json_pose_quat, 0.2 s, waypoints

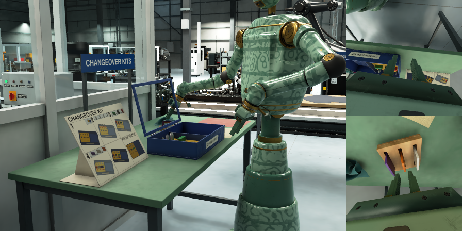R 411 -563 93, 49 -6 -87, 15 99 1, 22. L 339 260 165, 31 -38 -87, 77 64 0, 37. Base. Camera 1024 1632 504, -28 -94 -17, -96 28 -1
{"right": {"position": [0.411, -0.563, 0.093], "rotation": [0.256, 0.074, 0.964, -0.014], "gripper": 0.022}, "left": {"position": [0.339, 0.260, 0.165], "rotation": [0.230, 0.410, 0.876, -0.109], "gripper": 0.037}, "base": [0.000, 0.000, 0.000]}

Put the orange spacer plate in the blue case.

{"right": {"position": [0.412, -0.563, 0.085]}}
